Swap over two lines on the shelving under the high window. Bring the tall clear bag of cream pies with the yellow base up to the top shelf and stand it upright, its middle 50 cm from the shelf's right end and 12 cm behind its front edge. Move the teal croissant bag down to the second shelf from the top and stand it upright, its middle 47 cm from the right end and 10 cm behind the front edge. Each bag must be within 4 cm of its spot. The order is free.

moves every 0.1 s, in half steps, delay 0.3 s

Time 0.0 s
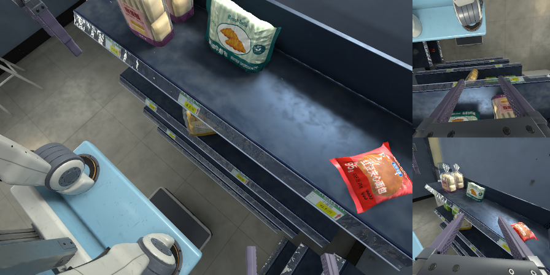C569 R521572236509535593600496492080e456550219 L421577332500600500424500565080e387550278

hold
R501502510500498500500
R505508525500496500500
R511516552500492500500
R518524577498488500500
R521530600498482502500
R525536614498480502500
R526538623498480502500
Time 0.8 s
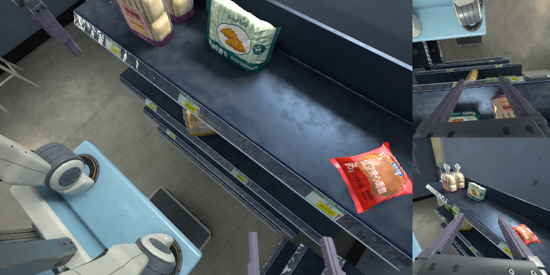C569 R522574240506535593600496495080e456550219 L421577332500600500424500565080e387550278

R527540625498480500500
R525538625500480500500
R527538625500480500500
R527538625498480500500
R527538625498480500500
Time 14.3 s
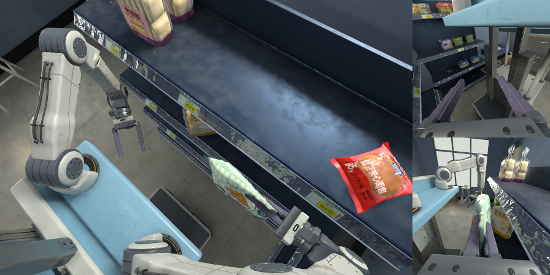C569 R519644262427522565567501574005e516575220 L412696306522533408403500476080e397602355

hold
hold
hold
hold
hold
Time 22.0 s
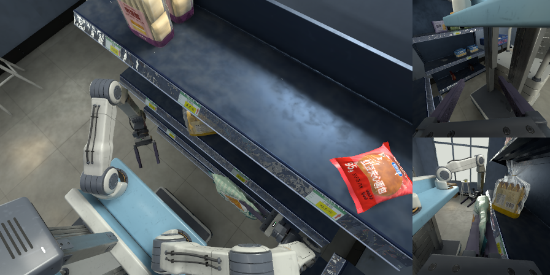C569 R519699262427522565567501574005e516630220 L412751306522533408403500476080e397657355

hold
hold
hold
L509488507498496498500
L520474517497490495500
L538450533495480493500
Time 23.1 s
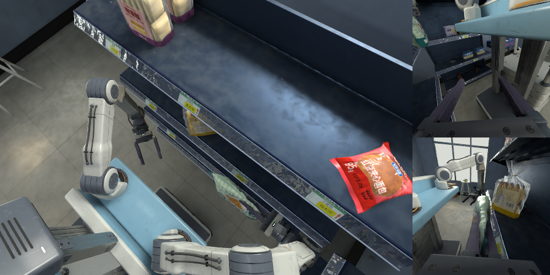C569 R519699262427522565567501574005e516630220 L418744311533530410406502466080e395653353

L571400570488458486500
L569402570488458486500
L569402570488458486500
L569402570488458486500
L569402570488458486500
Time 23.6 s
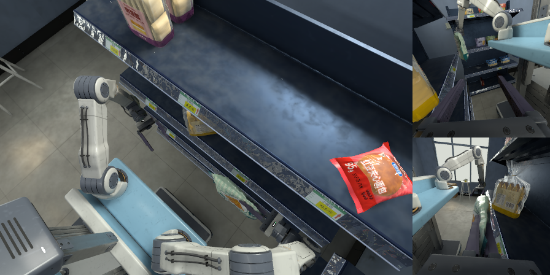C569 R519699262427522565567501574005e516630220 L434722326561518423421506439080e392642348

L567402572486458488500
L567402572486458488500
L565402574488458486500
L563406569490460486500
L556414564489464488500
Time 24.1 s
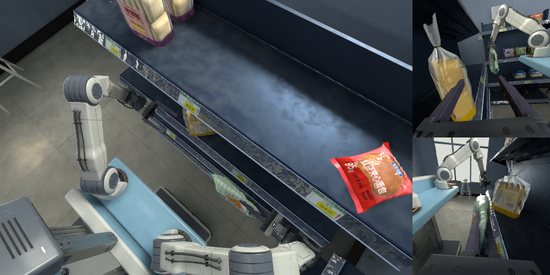C569 R519699262427522565567501574005e516630220 L450700342584505446445506416080e393633341

L544434550491470491500
L531454537493478493500
L518474519
hold
hold
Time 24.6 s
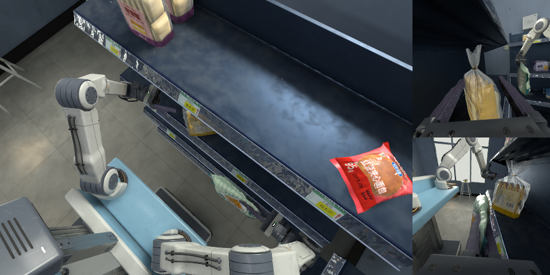C569 R519699262427522565567501574005e516630220 L463680357596493472472502404080e395625332

hold
hold
hold
hold
L510500497
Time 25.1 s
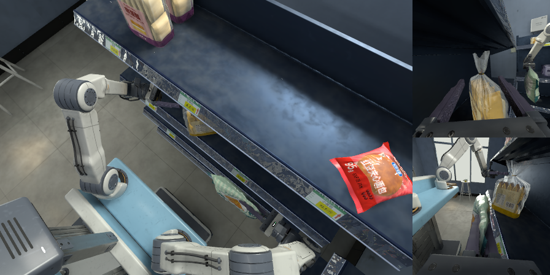C569 R519699262427522565567501574005e516630220 L465676359597491477477500403080e396624330

L525500495
L548502488
L567502485
L579500483
L581500483500498500495
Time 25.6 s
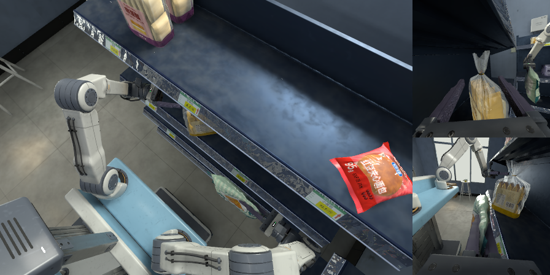C569 R519699262427522565567501574005e516630220 L467676359597491477477500403080e397624330

L575500482
L569500483500498500495
L560500486
L552500489500500500494
L540500491
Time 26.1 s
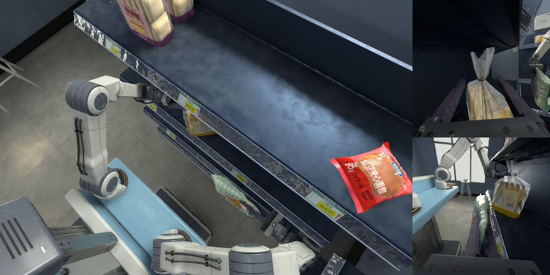C569 R519699262427522565567501574005e516630220 L484677355597491477477500403075e406624328

L529500494
hold
hold
hold
L500500498500500500495
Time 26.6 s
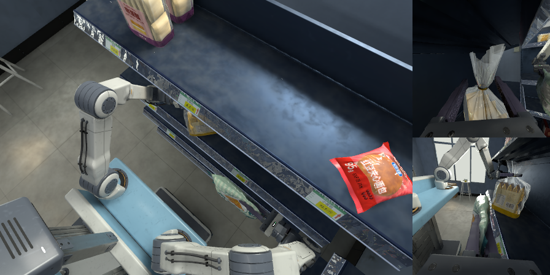C569 R519699262427522565567501574005e516630220 L495677353597491477477500403064e412625327

hold
L500498498500500500495
L502498500500500500495
L502500500500500500495
L500500500500500500495
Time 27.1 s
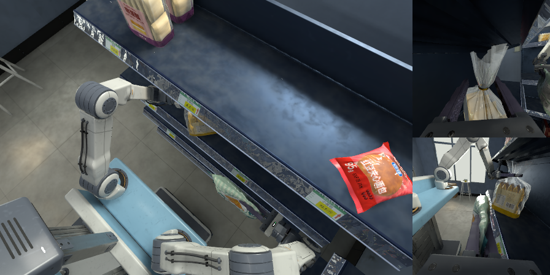C569 R519699262427522565567501574005e516630220 L495677352597492477477500403059e412625326

L500500500500500500495
L500500500500500498495
L500500500500500498495
L500500500500500498495
L500498500500500500495
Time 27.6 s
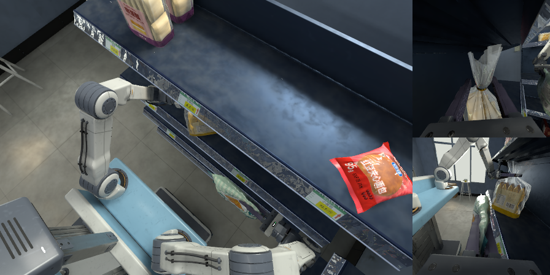C569 R519699262427522565567501574005e516630220 L495677352597492477477500403047e412625326

L500498500498500500495
L502500500498500500495
L502500500500500500495
L502500498500500500495
L500498498500500498495
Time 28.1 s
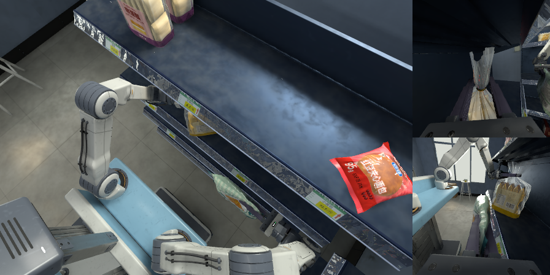C569 R519699262427522565567501574005e516630220 L495677352597492477477500403034e412625326

L500500498500500498495
L500500500500500500495
L500500500500500500495
L500498500500500500495
hold
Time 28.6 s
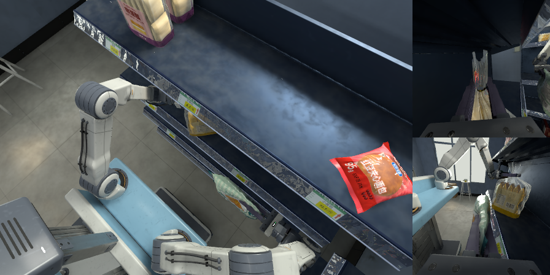C569 R519699262427522565567501574005e516630220 L496677352597491477477500403024e412625326

L500500500500500500495
hold
L500500500498500498495
hold
L502500500500500498495
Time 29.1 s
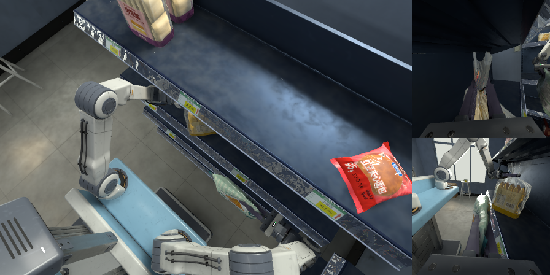C569 R519699262427522565567501574005e516630220 L495677352597492477477500403016e412625326

L502498500
L500494500500500498500
L498488500497500494500
L496478499496500487496
L496472501496500485500
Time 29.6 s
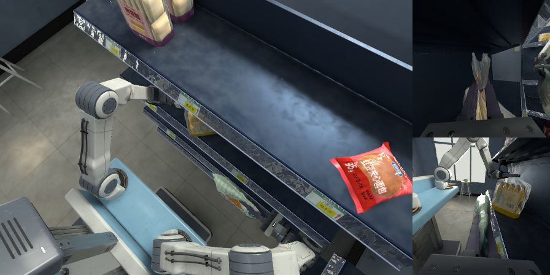C569 R519699262427522565567501574005e516630220 L496677352597491477477501403013e412625326

L496468501496500483504
L496472501498500486500
L498482500499500490504
L498488500
hold
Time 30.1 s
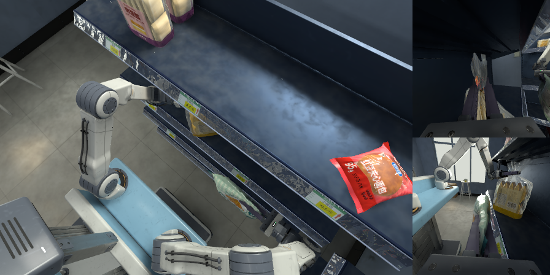C569 R519699262427522565567501574005e516630220 L495673353596484478477500403011e412625327

hold
hold
hold
hold
hold
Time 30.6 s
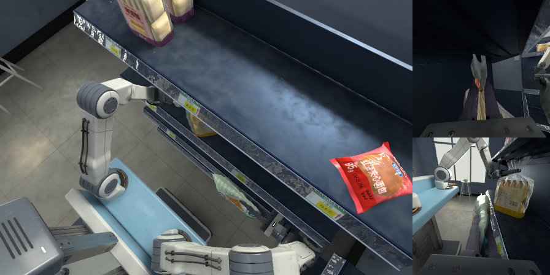C569 R519699262427522565567501574005e516630220 L494670353595479478477501403010e412626327

hold
hold
hold
hold
hold
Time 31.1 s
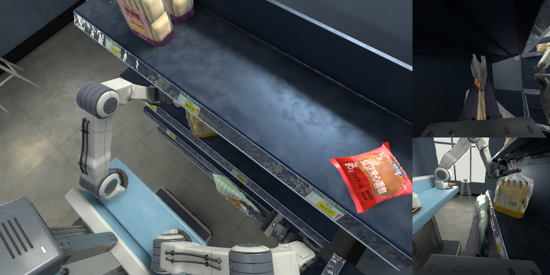C569 R519699262427522565567501574005e516630220 L494670353595480478477501403010e412626327

hold
hold
hold
hold
hold
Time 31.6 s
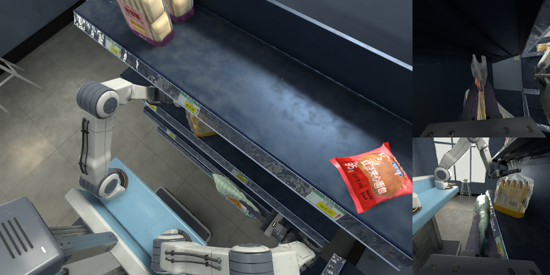C569 R519699262427522565567501574005e516630220 L494670353595480478477501403010e412626327

hold
hold
hold
hold
hold
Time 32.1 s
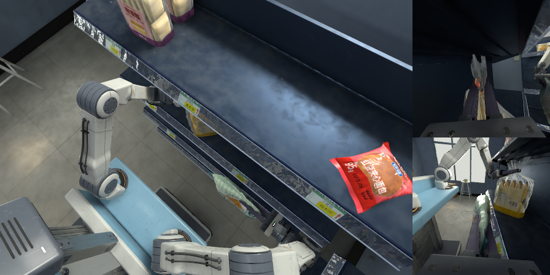C569 R519699262427522565567501574005e516630220 L494670353595480478477501403010e412626327

hold
hold
hold
hold
hold
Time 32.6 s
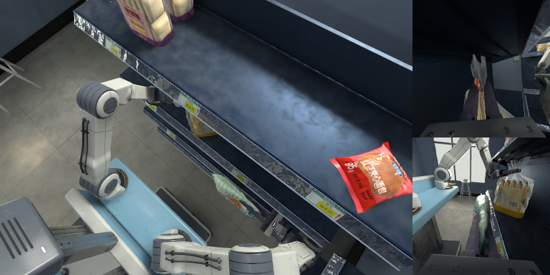C569 R519699262427522565567501574005e516630220 L494670353595480478477501403010e412626327

hold
hold
hold
hold
hold
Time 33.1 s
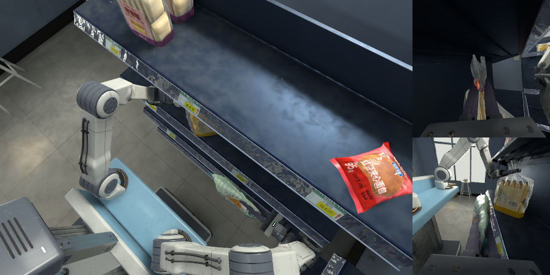C569 R519699262427522565567501574005e516630220 L494670353595480478477501403010e412626327

hold
hold
hold
hold
hold
